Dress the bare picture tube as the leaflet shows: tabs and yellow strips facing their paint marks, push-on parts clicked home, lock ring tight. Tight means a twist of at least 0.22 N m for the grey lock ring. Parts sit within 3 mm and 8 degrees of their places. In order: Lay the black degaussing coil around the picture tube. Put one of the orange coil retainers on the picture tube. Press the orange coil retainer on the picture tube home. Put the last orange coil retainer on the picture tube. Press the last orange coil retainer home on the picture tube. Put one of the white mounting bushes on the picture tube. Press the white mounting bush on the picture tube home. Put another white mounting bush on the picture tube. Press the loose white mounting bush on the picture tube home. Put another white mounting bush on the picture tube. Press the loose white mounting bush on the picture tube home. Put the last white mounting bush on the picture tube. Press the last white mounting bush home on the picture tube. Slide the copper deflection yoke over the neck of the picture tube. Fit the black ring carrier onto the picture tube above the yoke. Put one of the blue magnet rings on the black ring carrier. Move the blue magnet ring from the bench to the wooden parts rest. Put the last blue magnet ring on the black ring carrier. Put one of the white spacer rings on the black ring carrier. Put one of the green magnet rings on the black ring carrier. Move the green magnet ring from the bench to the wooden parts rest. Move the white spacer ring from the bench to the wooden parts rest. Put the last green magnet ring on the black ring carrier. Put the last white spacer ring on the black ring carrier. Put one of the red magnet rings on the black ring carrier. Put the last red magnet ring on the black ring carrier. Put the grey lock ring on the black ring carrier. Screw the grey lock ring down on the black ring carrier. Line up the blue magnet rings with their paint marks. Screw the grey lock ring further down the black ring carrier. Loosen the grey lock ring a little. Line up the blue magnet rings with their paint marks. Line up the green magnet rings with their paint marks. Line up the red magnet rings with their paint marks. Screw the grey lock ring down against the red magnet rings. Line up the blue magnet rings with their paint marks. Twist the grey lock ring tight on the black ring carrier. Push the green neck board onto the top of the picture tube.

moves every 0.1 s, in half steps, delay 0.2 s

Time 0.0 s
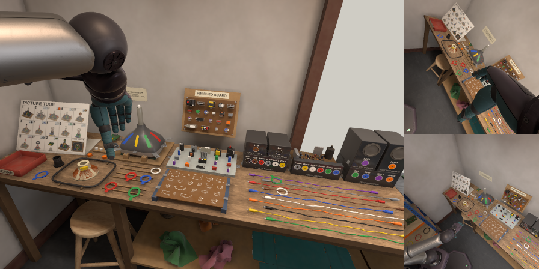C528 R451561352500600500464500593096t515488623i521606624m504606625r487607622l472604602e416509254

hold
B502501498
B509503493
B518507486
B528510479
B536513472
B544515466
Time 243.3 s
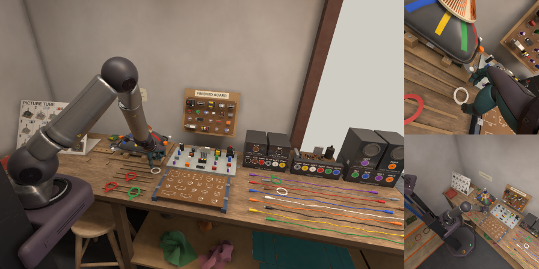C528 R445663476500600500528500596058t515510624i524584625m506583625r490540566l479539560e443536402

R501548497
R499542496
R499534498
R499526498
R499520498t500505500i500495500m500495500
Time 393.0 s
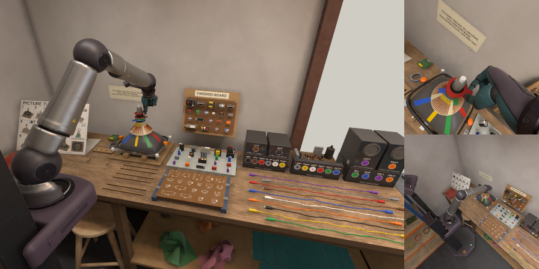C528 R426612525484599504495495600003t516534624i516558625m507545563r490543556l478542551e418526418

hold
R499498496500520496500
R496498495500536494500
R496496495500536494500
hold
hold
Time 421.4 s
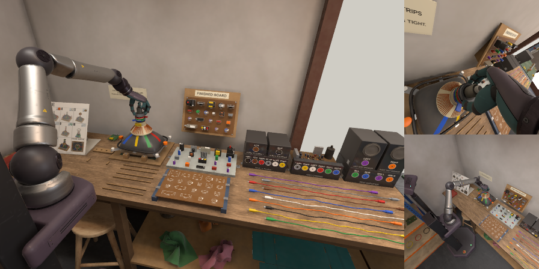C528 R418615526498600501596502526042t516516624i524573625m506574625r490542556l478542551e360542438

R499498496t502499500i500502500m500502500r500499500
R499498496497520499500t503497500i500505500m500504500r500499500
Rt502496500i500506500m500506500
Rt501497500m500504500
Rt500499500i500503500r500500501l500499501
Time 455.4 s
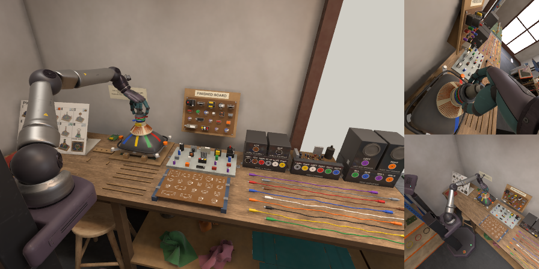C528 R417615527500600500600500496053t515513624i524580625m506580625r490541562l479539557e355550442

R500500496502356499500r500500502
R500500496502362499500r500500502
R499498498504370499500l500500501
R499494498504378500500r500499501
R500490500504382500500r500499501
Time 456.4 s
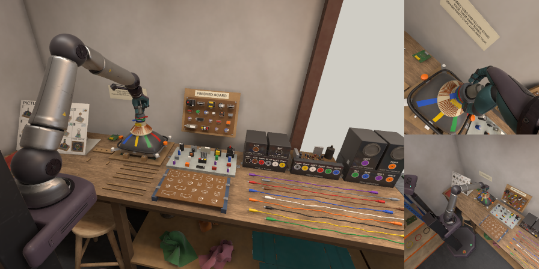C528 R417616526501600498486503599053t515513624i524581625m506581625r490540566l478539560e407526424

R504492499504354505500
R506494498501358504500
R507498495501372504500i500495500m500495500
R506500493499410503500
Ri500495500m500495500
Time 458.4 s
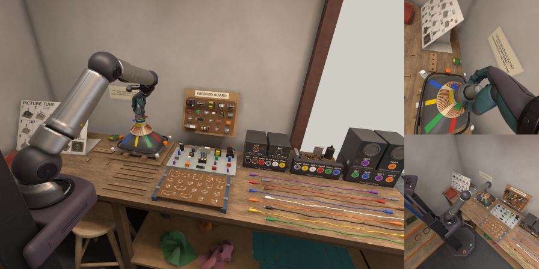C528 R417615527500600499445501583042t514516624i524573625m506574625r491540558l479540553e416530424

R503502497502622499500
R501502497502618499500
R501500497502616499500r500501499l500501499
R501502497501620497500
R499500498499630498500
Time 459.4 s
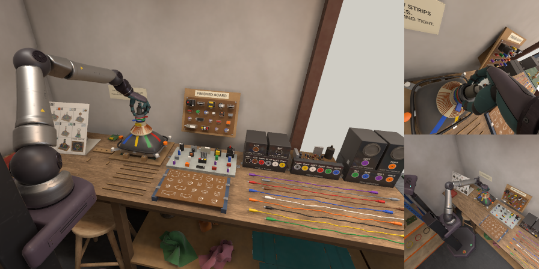C528 R418615526498600500594502535042t515516624i524573625m506573625r490542556l478542551e356544438

R497500497499576496500t502500500i500501500m500500499r500499500
Rt503498500i500503500m500502500r500499500
Rt504496500i500505500m500504500
Rt502496500i500507500m500505500r500499502l500499502
Rt501498500m500506500r500499503
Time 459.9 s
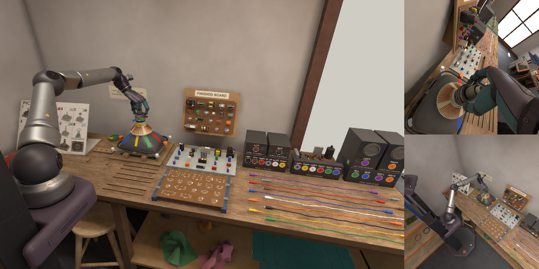C528 R418615527500600501596500473046t514514624i524575625m506576625r490542556l478542551e359557448

Rm500503500r500499507l501498506
Rt499501500l500499503
R502498499500474500500l501497504
R502496499500432500500r500500502l501499503
R501494497500394500500t500501500r500500502e463414431
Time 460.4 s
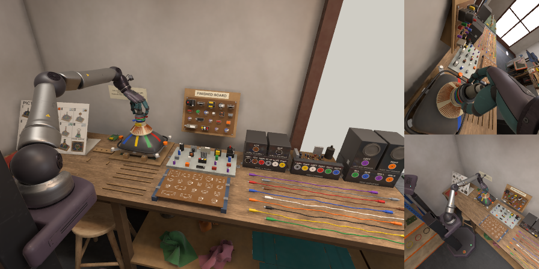C528 R417615527500600500596500472054t515512624i524581625m506581625r490540563l478540556e359557447

R500494496500370500500r500500502
R500498496499362498500l500500501
R500500496502358499500
R500500496502362499500
R500498496504370499500
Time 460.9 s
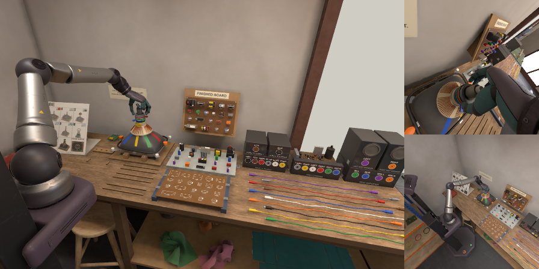C528 R418615527499600499590501544053t515513624i524581625m506581625r490540565l479539559e360537434

R499494498504378499500
R499492498506384498500
R500490500504386500500
R500488500504380500500
R501488502505372502500
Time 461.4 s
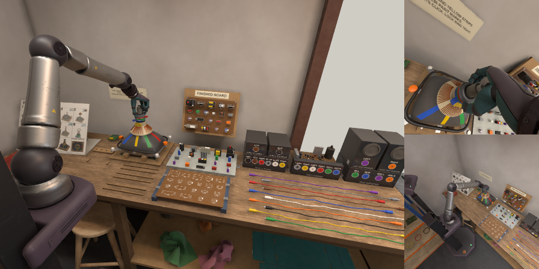C528 R417616526500600498525502597053t515513624i524581625m506581625r490540566l479539559e392524424

R503488501505364502500e652560516
R504488500504360505500t500501500i500499500m500499500e626582537
R506490498504384505500t500505500i500495500m500495500
R505494496503426503500
Rt500500501i500495500m500495500
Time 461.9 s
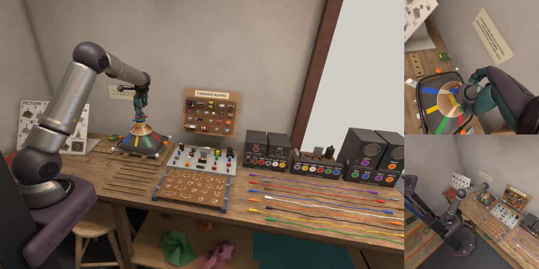C528 R417615527501600499441502581053t515513624i524581625m506581625r490540566l479539559e419534427

R501498497501488502500t500499500i500495500m500495500
Rt500505500i499498500m500498500
Rt501515498i499495500m500495499r500500498l500501498
R501498497t501523495i499491498m500492497r500500497l501500497
Rt501523495i499489498m500490497l501500497
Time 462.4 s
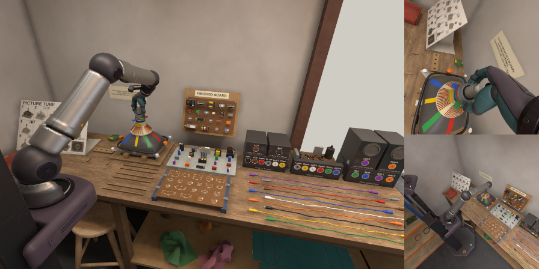C528 R417615527500600500424500565045t515515625i524575625m506575625r490540566l479539559e422537429

R499498498t501523495i499486497m500487496r500500497l501500497
R499502498t502535489i498481495m499482494r500500497
R499506498t503541486i498478494m499479493l500500498
R499512498500502500500t503542485i497478494m499479492r500500497l500500498
R499518498500504500500l500500498
R499524498500508500500r500501497l500501498
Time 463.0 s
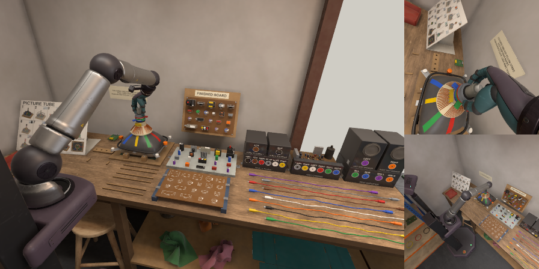C528 R417615527500600500425500566041t516518624i525574625m506574625r490540560l479539554e423537429

R501528497500514500500
R501534497500520500500
R501536497498526501500t504543484m500480493r499501499l500501499
R502538499498530501500
R502538499497532499500
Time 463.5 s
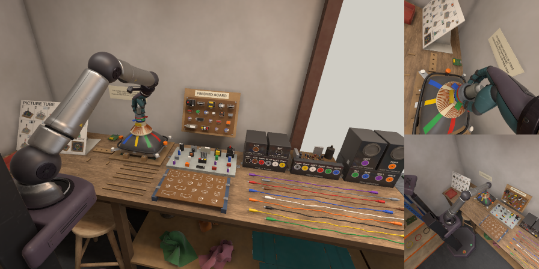C528 R417616527500600501430499571041t515517624i524573625m506573624r491541557l479540552e422535428

R503540497497530499500m499481494r500501499l500501499
R503542497496528500500
R503542497496524500500
R503542497496522500500
R503544497496520500500
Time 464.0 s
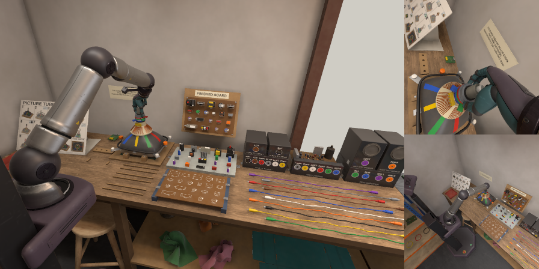C528 R417616527500600502445498584041t513516624i524571624m507572623r490542556l478542551e418532425

R505544496496520501500
R506544498496520501500
R506546498494520502500
R506546498494518500500
R505546496494514500500
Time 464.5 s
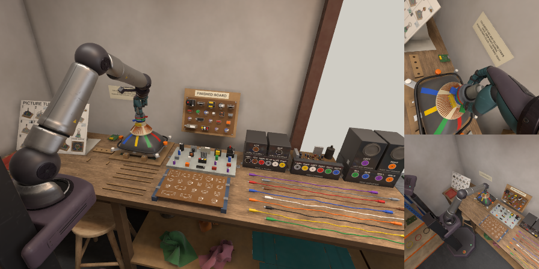C528 R417616527500600503457498590041t512516624i524571624m507572623r490542556l478542551e415529424

R505544496496510500500
R505546496496508500500
R505546496496506500500
R505546496494508502500
R505546496494508502500
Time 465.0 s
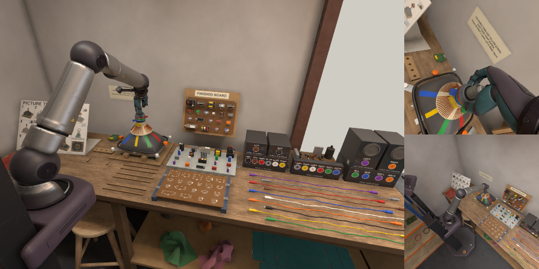C528 R417616527501600503464498593041t511515624i524570624m507572623r490542556l478542551e413528424

R505546496494508502500
R507546495496506500500
R507546495496508500500
hold
R507546495494508502500
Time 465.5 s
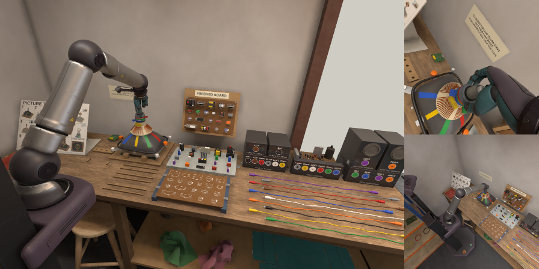C528 R417616527500600503468498595041t510515624i524570624m507572623r490542556l478542551e412527424

R507546495494508502500
R507546495494508502500
R507548495494508500500
hold
R507546495496508500500
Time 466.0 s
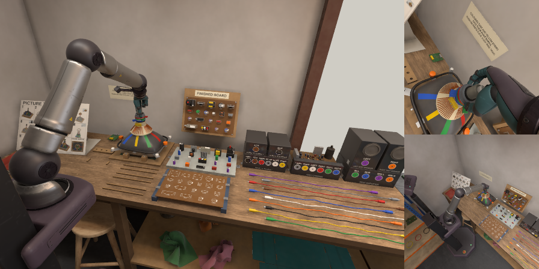C528 R417616527500600503473498596040t510515624i524570624m507572623r490542556l478542551e410527424

R507546495496508501500
R507546495494510502500
R507546495494514502500
R507548495494518500500
R507548495494520500500
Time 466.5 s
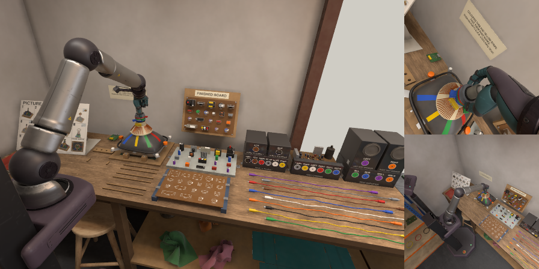C528 R417616527500600503477498597040t509515624i524570624m507572623r490542556l478542551e409526424

R507546495494518500500
R507546495494514502500
R507548495494510502500
R507548495494510502500
hold
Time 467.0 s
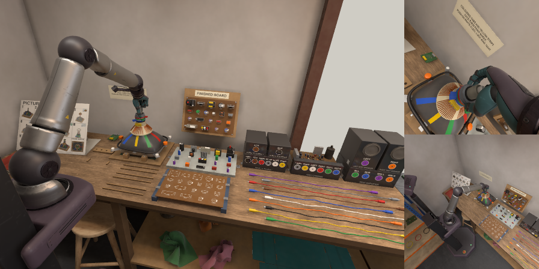C528 R417616527501600502488498599040t508515623i524569624m507572622r490542556l478542551e405525424

R509548495494508500500
R509548495494508500500
R509546495494508500500
R509548495494508502500
R509548495494508502500
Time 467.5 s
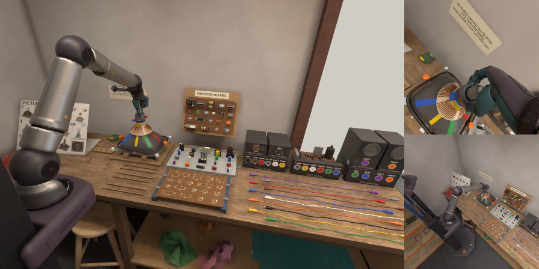C528 R416616527501600502492498600040t507515623i524569624m507572622r490542556l478542551e403525424

R509548495494510502500
hold
R509546495494508500500
R509546495494508500500
R509548495494510502500
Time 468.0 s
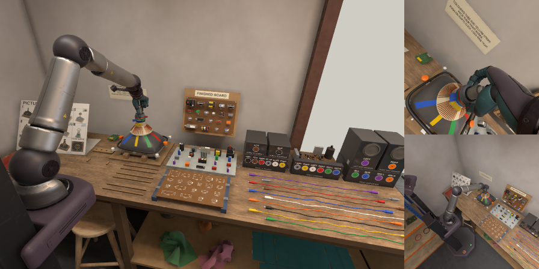C528 R416616527500600503496497600040t506515623i524569624m507572622r490542556l478542551e401525424

hold
R503502503500498500500
hold
hold
hold
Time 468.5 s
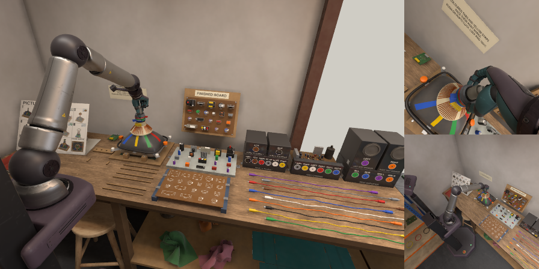C528 R417616527501600502498498600040t506515623i524569624m507572623r490542556l478542551e401524423

hold
R503510503498502501500
R503514503496502501500
R503520503494502502500t511546485i497485496m499483495r500501500
R503526503
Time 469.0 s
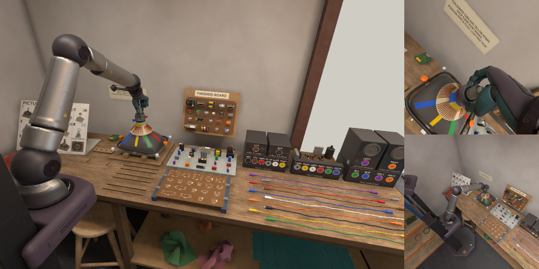C528 R417616528501600502497498600040t507514624i524568624m507571623r490542556l478542551e401524424

R503532503496504501500
R503538501
R503540501496508501500
R503542501496512501500
R503544501496516501500
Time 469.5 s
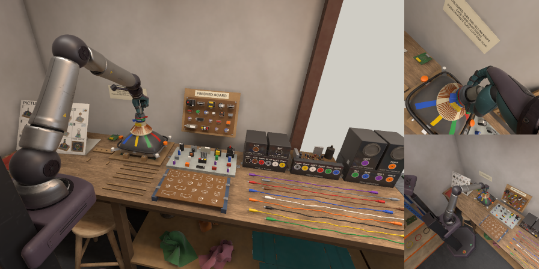C528 R416616528500600502499498600040t506514623i524568624m507571623r490543556l478542550e401525424

R503546501494518502500
R504546500494520500500
R504546500494520500500
R506546498494520502500
R506546498494518502500
